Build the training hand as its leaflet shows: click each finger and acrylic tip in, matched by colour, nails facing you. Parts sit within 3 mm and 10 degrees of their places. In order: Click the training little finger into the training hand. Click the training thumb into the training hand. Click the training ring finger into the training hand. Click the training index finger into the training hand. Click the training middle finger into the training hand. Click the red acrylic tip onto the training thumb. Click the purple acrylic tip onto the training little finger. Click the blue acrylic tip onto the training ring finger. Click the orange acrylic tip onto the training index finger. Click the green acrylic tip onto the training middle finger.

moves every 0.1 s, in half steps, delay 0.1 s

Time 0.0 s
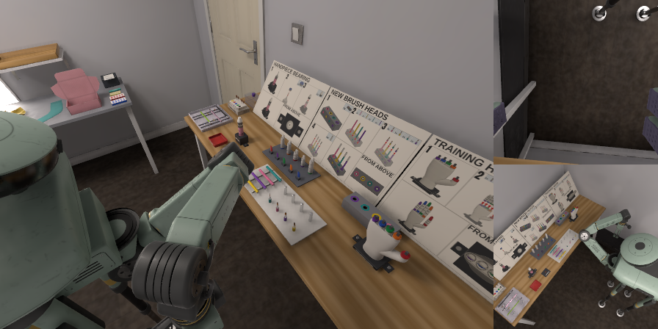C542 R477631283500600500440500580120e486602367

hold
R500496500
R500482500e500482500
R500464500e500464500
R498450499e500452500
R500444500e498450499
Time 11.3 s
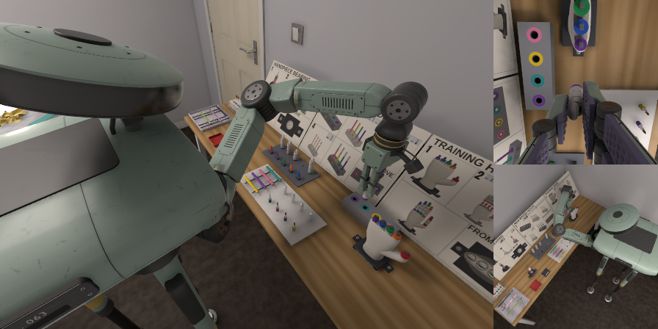C542 R579623362499600500414499449013e507583415

R517504452
R511502470
R505500487
hold
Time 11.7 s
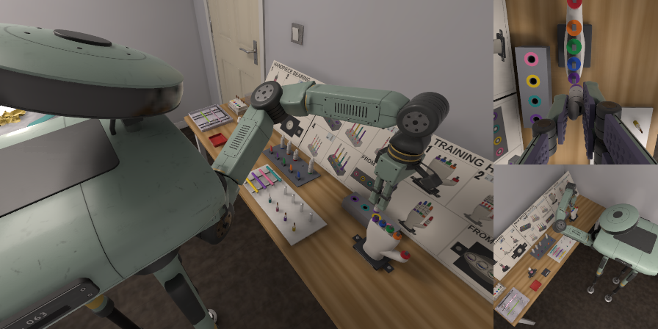C542 R582624353500600500414500449013e514582409

hold
hold
R506510499500488500500
R508518499500476500500e509512502
R507518498500480500500e513524505
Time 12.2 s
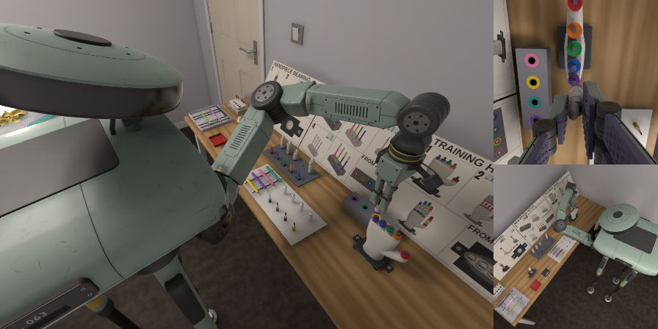C542 R583625353500600500416500446013e515582409

R503516500e512526507
R500514500e506518505
R500514500e502510504
R498516499e502508504
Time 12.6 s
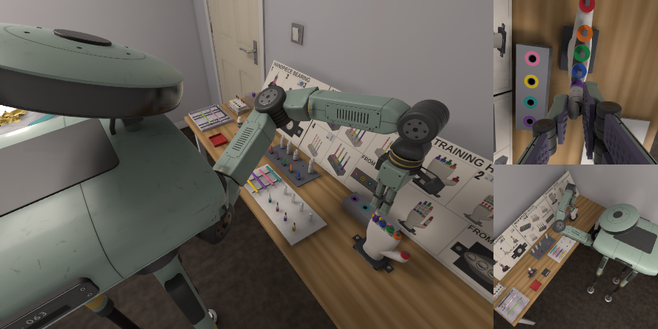C542 R584628352500600500421500439013e517587410

R500520500
R500520500
R500516500
R500518500
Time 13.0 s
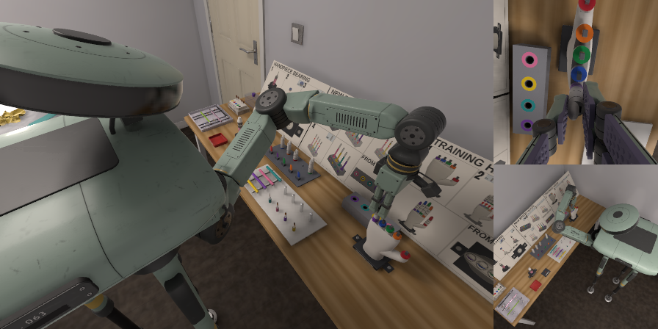C542 R583631352500600500421500439013e517588411

R500520500
R502520501
R502518501
R502508501
R500498500
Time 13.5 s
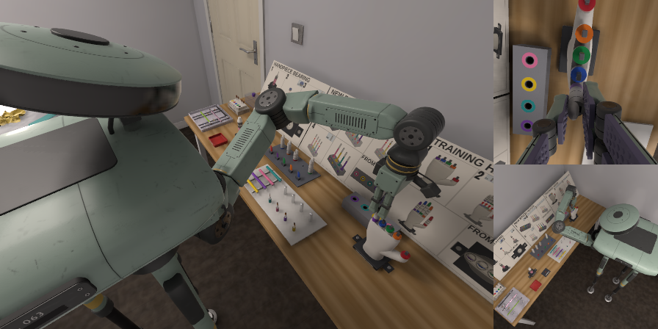C542 R583631352500600500421500439013e517588411

R500494500
hold
hold
R500494500500500500516
hold
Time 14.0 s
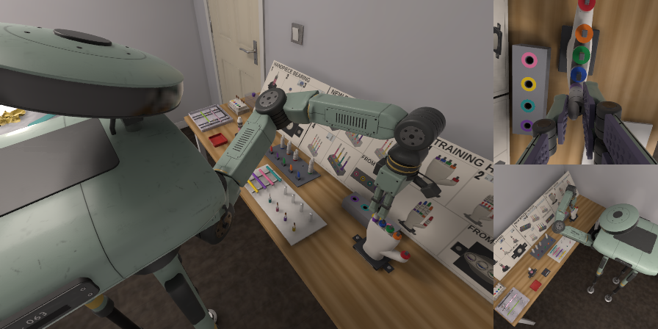C542 R583631352500600500421500439013e517588411

hold
hold
hold
hold
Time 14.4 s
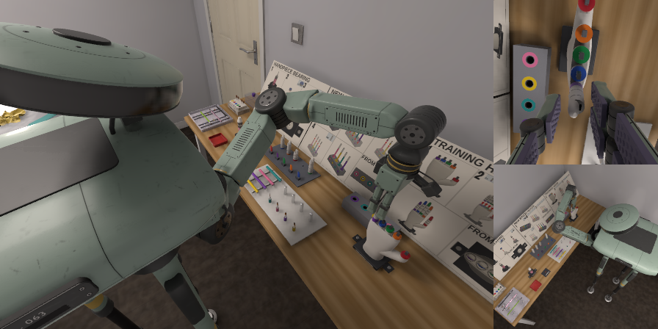C542 R583631352500600500421500439030e517588411

R500490500
R500472500
R498458506
R495452513
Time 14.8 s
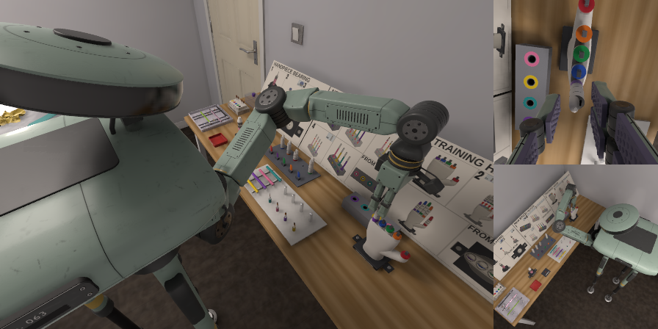C542 R584627352500600500421500439030e517587410

R486462535
R478482561
R466502585500502500500
R462518600500504500500
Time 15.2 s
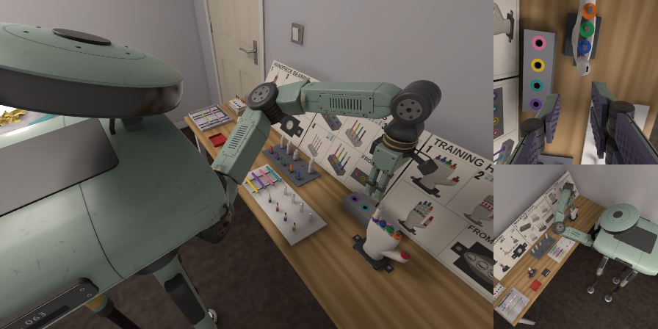C542 R580621361500600500420500439030e512584412

R460526603502504501500
R458532606502504501500
R457534604500504500500
R460534603500504500500e424522529
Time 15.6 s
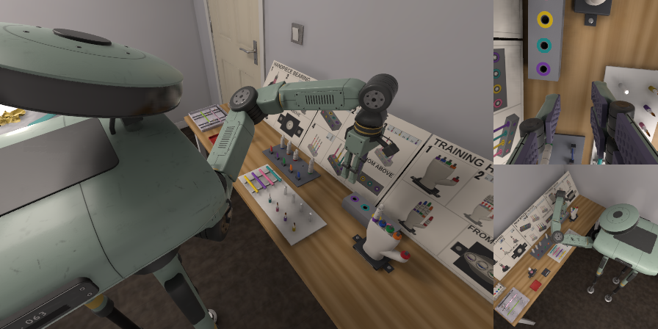C542 R572626383500600500419500442030e497591423

R461534602502504501500e421506520
R458532602502504501500e426510516
R458532602500504500500e432520515
R460534603500504500500e431504507
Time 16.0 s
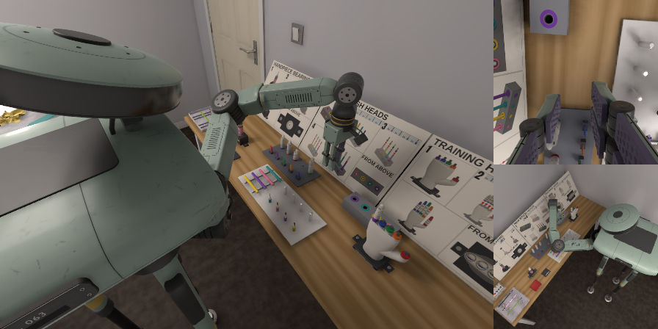C542 R563633404500600500417500444030e481595428

R459536605502504501500e434504504
R457534604502504501500e446512504
R459534605500504500500
R460534603500504500500
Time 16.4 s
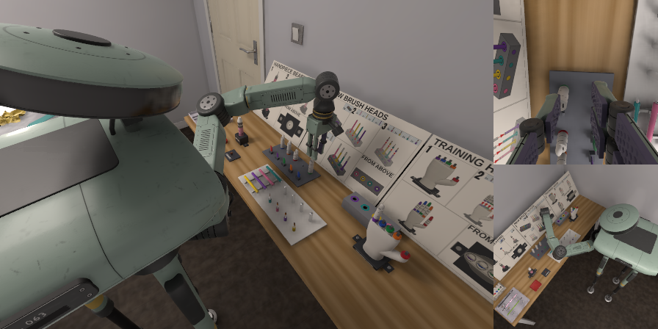C542 R555641426500600499415500447030e468598430

R459534605502504501500
R461534599503504500500
R465534587503504500500
R472538572
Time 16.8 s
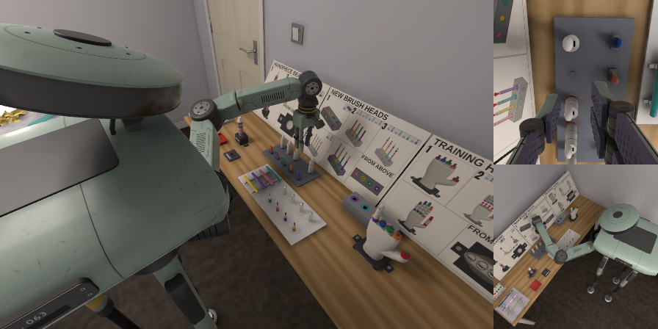C542 R547648447500600500414500450030e460603431

R483536548
R493534522
R498524506
hold
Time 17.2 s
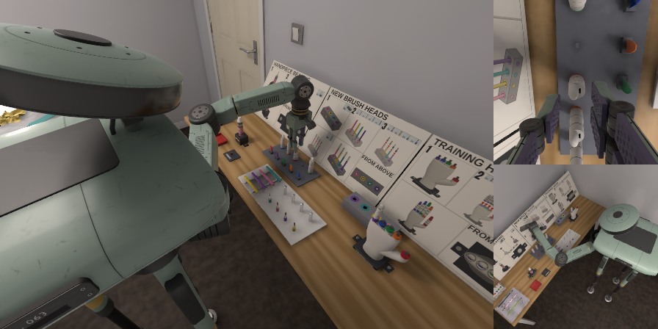C542 R544655456500600500413500450030e458608431

R500504500500500500500
R500500500
hold
R500510500
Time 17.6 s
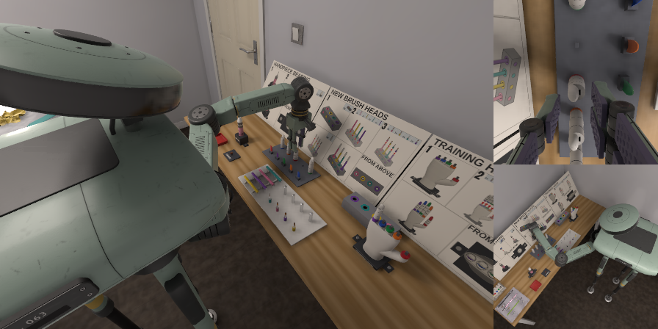C542 R544656456500600500413500450030e458608432

R500532500
R500546500
R500546500
R498530499
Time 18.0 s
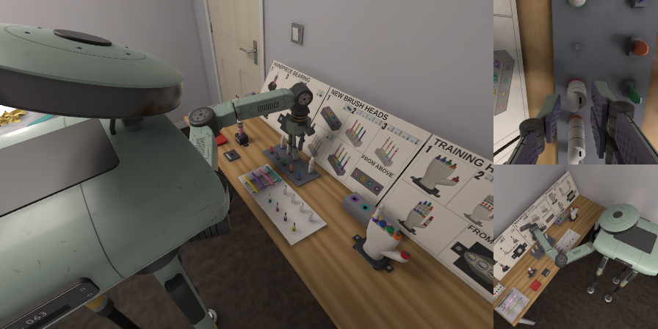C542 R544662456500600500413500450030e457611432

R500514500
R500502500
hold
R500500500500500500488
